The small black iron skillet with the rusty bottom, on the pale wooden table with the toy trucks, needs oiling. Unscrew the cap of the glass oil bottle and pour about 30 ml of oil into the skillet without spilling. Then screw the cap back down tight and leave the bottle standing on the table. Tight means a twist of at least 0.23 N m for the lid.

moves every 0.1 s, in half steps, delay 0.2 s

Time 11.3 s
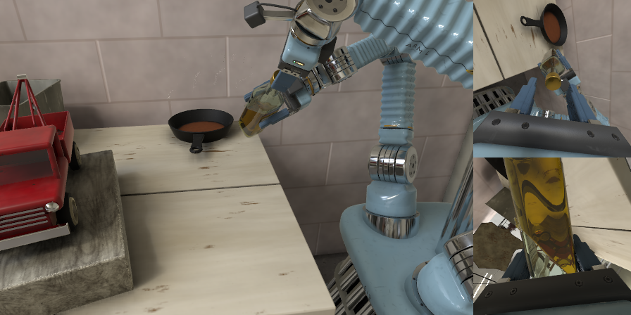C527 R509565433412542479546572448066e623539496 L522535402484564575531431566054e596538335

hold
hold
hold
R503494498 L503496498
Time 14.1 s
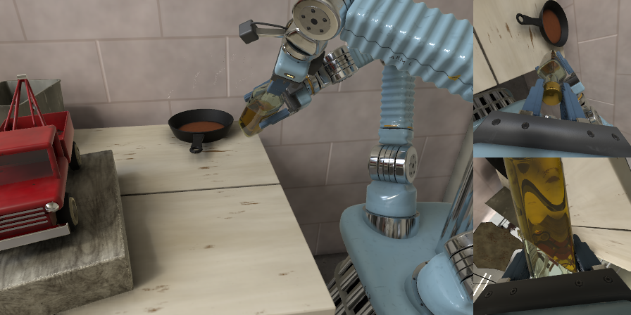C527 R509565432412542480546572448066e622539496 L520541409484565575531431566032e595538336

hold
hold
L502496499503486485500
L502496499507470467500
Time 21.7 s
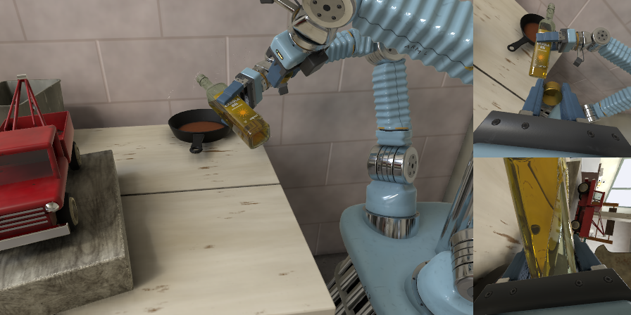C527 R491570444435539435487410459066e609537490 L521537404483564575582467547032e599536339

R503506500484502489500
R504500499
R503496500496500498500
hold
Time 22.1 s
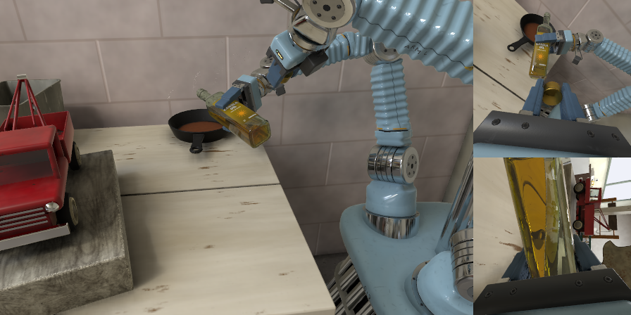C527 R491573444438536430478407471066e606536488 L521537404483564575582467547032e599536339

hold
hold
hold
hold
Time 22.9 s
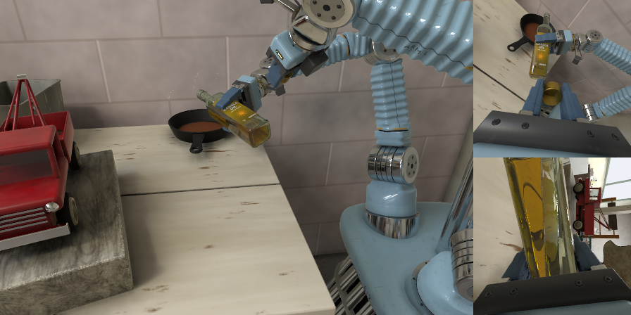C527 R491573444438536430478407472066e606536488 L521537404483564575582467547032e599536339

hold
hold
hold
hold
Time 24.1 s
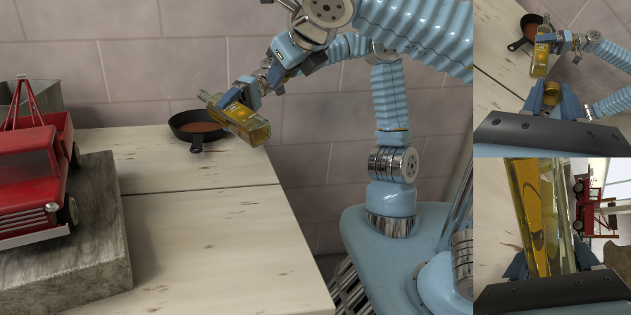C527 R491573444438536430478407472066e606536488 L521537404483564575582467547032e599536339

hold
hold
hold
hold
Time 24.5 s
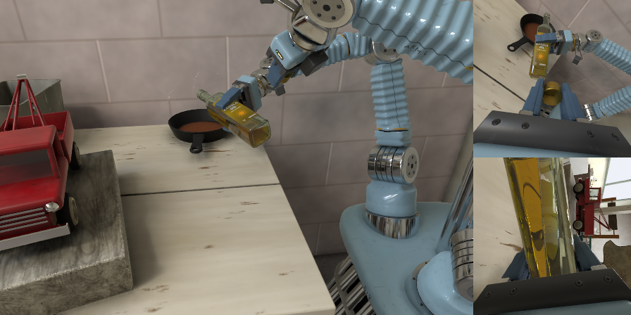C527 R491573444438536430478407472066e606536488 L521537404483564575582467547032e599536339

hold
hold
hold
hold
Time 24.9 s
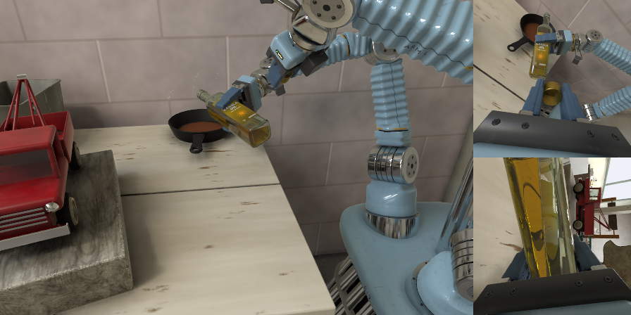C527 R491573444438536430478407472066e606536488 L521537404483564575582467547032e599536339

hold
hold
hold
hold
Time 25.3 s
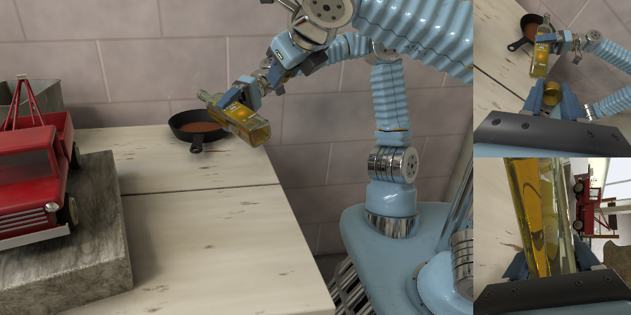C527 R491573444438536430478407472066e606536488 L521537404483564575582467547032e599536339

hold
hold
hold
R503496498495500496500
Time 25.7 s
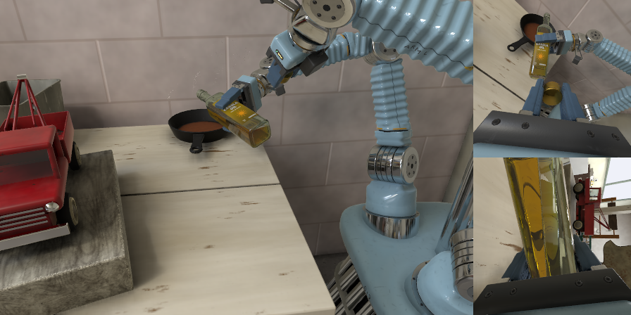C527 R491573444438536430478407472066e606536488 L521537404483564575582467547032e599536339

R503496498494500495500
R503496498494500495500
R503494500495500496500
R503494500495500496500
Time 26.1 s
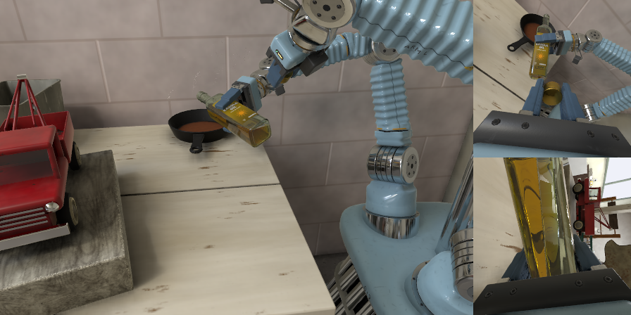C527 R491574444439535429476406474066e606536488 L521537404483564575582467547032e599536339

R503494500496500498500
R503492498496500498500
hold
hold
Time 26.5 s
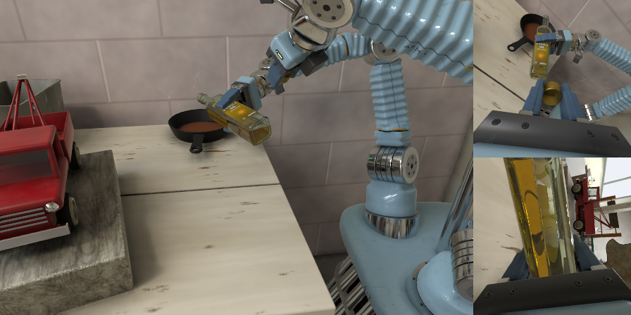C527 R491574444440534428474406477066e605536488 L521537404483564575582467547032e599536339

hold
hold
hold
hold
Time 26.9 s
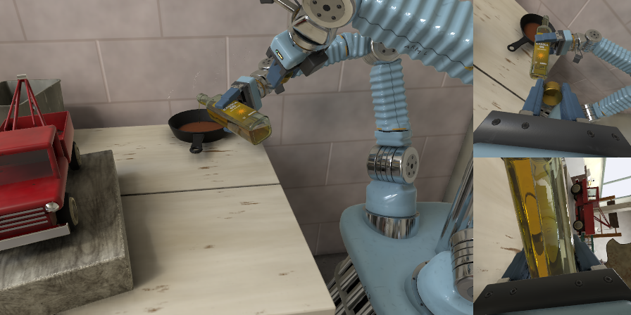C527 R491573444440534428474406477066e605536488 L521537404483564575582467547032e599536339

hold
hold
hold
hold
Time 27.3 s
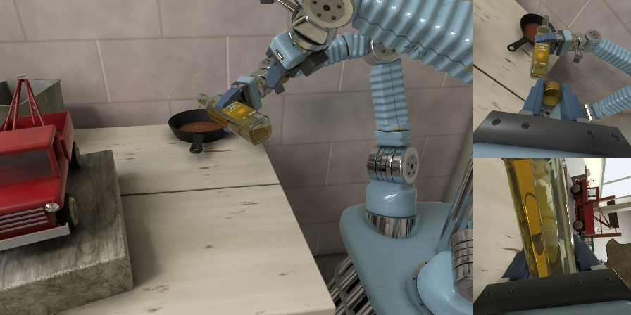C527 R491573444440534428474406477066e605536488 L521537404483564575582467547032e599536339

hold
hold
hold
hold
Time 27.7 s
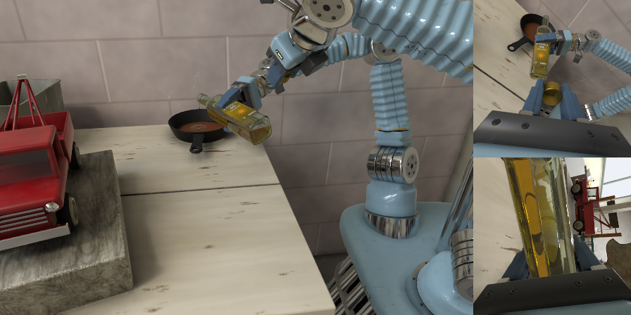C527 R491573444440534428474406477066e605536488 L521537404483564575582467547032e599536339

hold
R503492500
hold
hold
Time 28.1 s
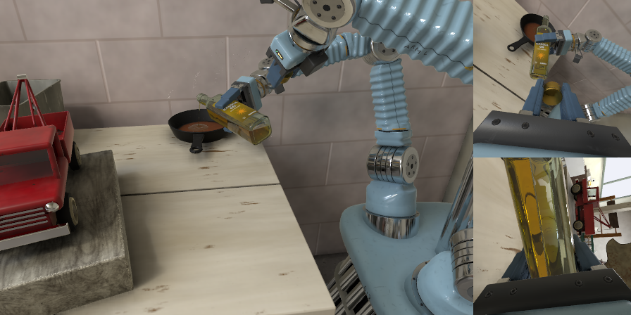C527 R491573444440534428474406477066e605536488 L521537404483564575582467547032e599536339

hold
R502494499497500500500
hold
hold
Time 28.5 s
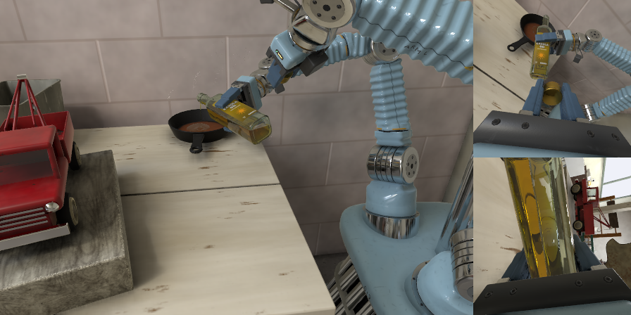C527 R491573444440534428474406477066e605536488 L521537404483564575582467547032e599536339

R503494500
hold
hold
hold
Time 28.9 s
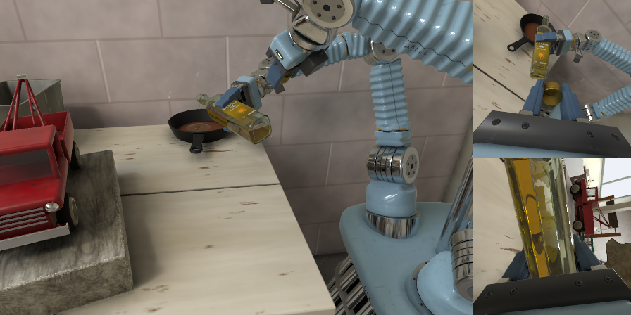C527 R491573444440534428474406478066e605536488 L521537404483564575582467547032e599536339

hold
hold
hold
R503488500506500505500
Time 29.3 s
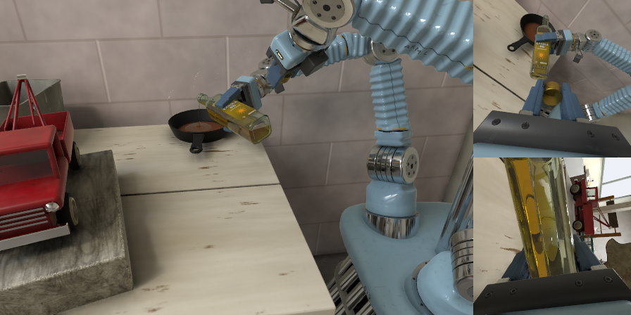C527 R491573444440534428474406478066e605536488 L521537404483564575582467547032e599536339

R503480500516500511500
R503474500525500516500
R503472500528500519500
R504470499529498521500
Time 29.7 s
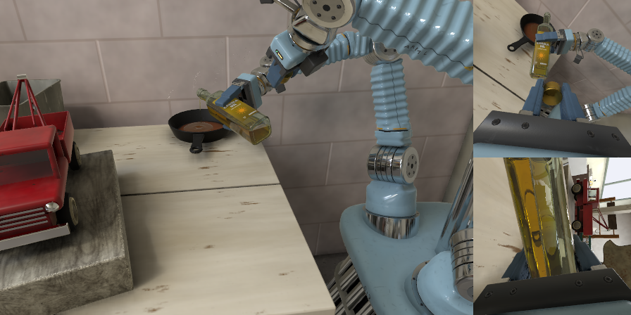C527 R491571444438536430479407471066e606536488 L521537404483564575582467547032e599536339

R506470498530496519500
R509470495532494518500
R511472494530492519500
R512474493530492519500
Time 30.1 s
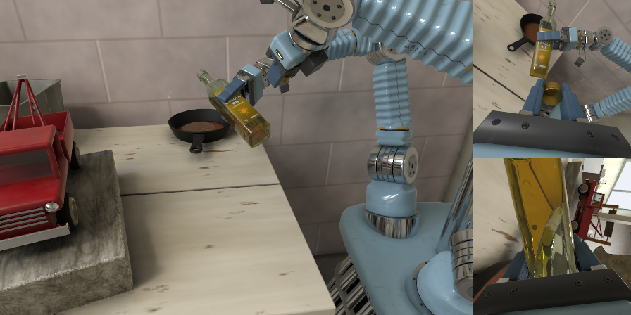C527 R492566444434542438493414450066e610537490 L521537404483564575582467547032e599536339

R512474493532490518500
R514476492532490518500
R514478492531490517500
R515480493531490517500
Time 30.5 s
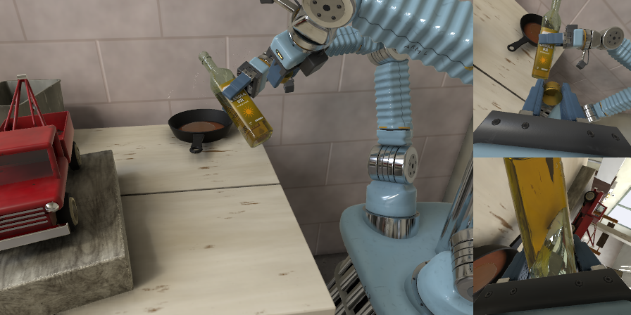C527 R494562443431546444508428431066e612537491 L521537404483564575582467547032e599536339

R515482493531490517500
R515484491532490518500
R515486491532490515500e505502509
R515486491532490515500
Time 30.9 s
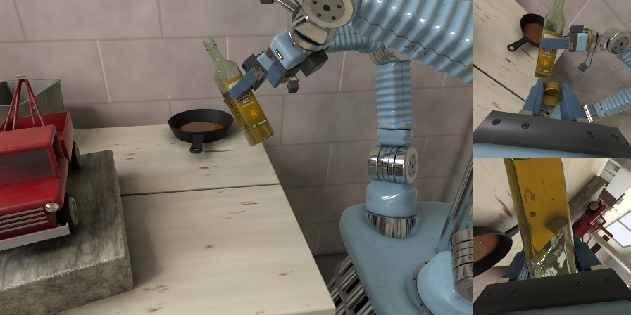C527 R496560442429549449519445419066e614537492 L521537404483564575582467547032e599536339

R515488491532488515500
R517492492532490515500
R515492491534490517500
R515494491532490518500
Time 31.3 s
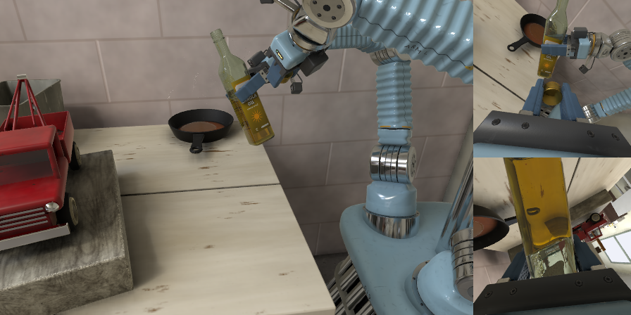C527 R498558440427552456531468410066e616538494 L521537404483564575582467547032e599536339

R515496491531488517500
R517498492532488515500
R518500491534488514500
R515500491532490515500
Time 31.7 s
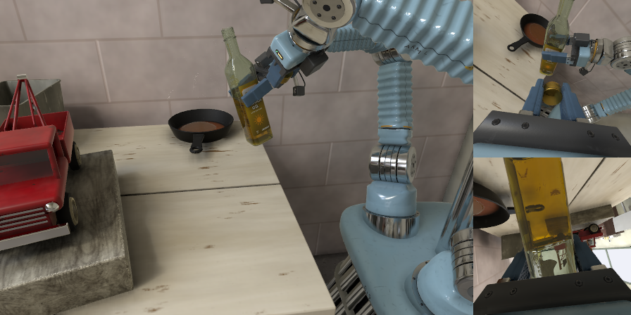C527 R501558438423552463542498409066e617538495 L521537404483564575582467547032e599536339

R515502491534490517500
R515504491534488517500
R517504489534488517500
R515506491532490515500
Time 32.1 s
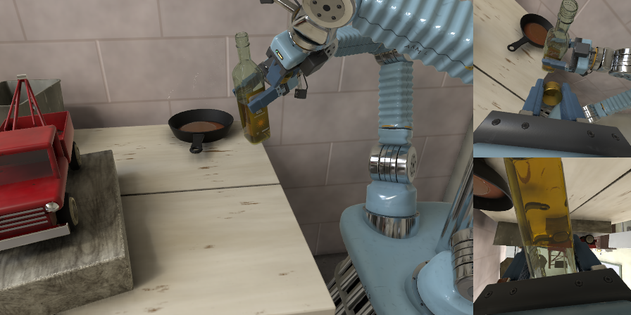C527 R504560436419551470547524415066e619538495 L521537404483564575582467547032e599536339

R515506491532490515500
R515508491535488516500
R515508491535488516500
R514508492532490515500
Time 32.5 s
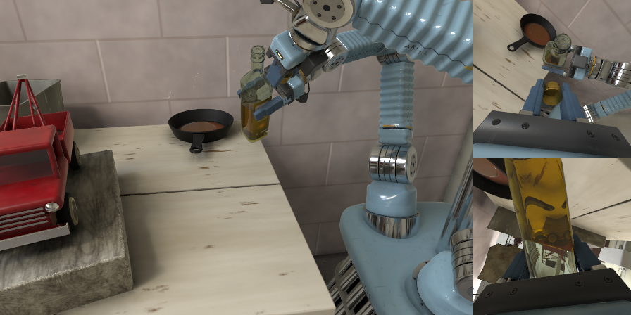C527 R506561434416548474549545425066e620538496 L521537404483564575582467547032e599536339

R514506492527492515500
R511504494521494511500
R509500495516494508500
R506498498511496504500
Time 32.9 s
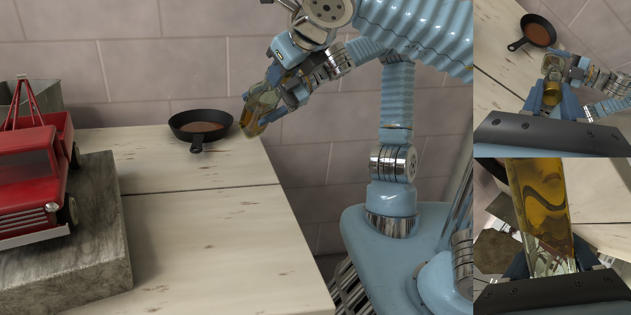C527 R509564432412543479547567443066e622539496 L521537404483564575582467547032e599536339

hold
hold
hold
hold
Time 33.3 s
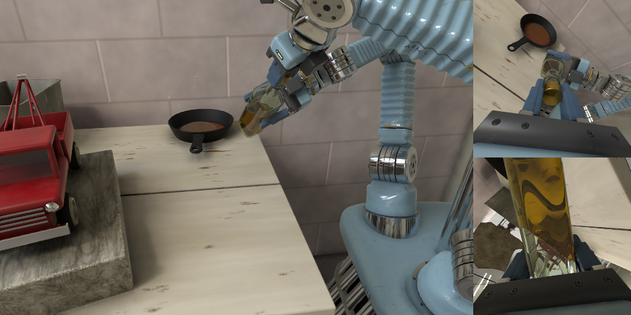C527 R509565432412542479547572448066e622539496 L521537404483564575582467547032e599536339

hold
hold
hold
hold
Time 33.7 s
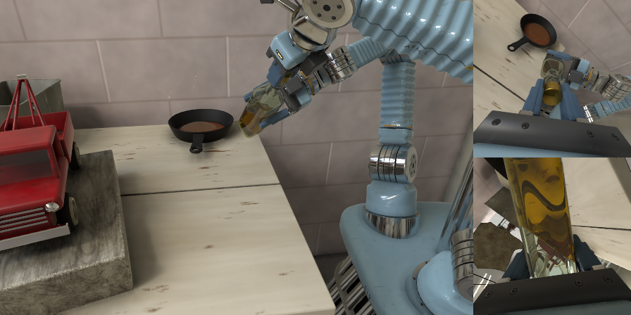C527 R509565432412542479547571448066e622539496 L521537404483564575582467547032e599536339

L501500504
L500502510
L500506513498502501500
L501510514498504504500
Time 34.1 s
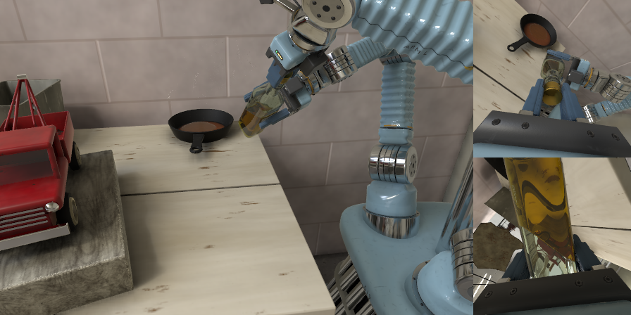C527 R509565432412542479547571448066e622539496 L521537405483564575582467547032e599536339

R502494499502500503500 L499512516499508508500
L499510516498512514500
L499506511496516521500
R504494499502500499500 L501504507495522526500
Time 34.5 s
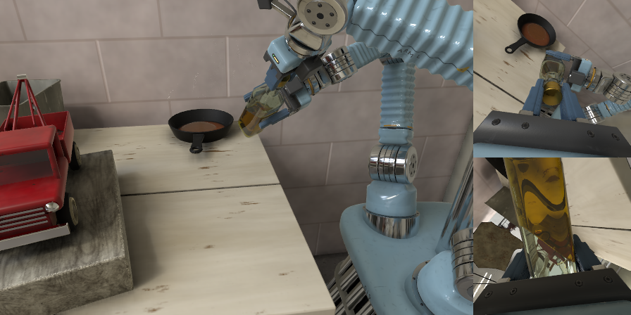C527 R509565432411542479546572448066e622539496 L521540408484565575585471544032e598536339

R504494499 L501500504492534539500
L501498502491546553500
L501498502486558569500
L501498502484568581500
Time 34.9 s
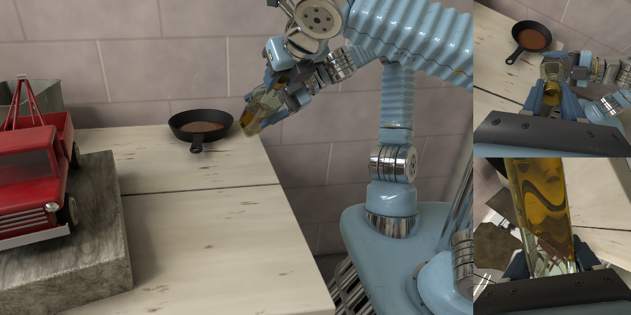C527 R509565432412542480546572448066e622539496 L520541409484565575596493527032e598536339

L501498502482572585500
R504494499501500502500 L501498502482574588500
L501498502480574589500
L501498502482574588500
